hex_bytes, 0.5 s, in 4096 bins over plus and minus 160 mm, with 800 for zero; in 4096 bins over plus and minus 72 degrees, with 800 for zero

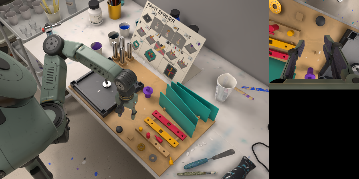R -42 1090 689, 0 100 0, -90 0 44, 50. Camera 1195, -1 80 61, 100 1 0

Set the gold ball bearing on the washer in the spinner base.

B4B3BC8F97F67FC80F961
